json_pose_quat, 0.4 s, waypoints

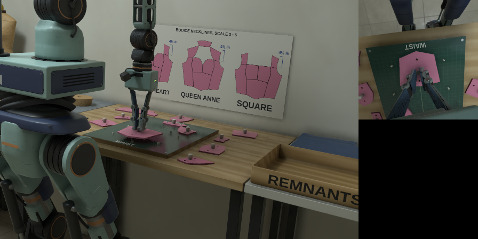R 313 -85 62, 0 0 -100, -15 99 0, 12. Base. Camera -860 -854 417, 86 45 -23, 48 -87 7
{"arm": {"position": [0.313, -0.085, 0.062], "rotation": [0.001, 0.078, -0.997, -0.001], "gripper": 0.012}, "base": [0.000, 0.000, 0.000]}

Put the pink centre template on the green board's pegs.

{"arm": {"position": [0.313, -0.085, 0.050], "rotation": [0.000, 0.077, -0.997, -0.001], "gripper": 0.000}}
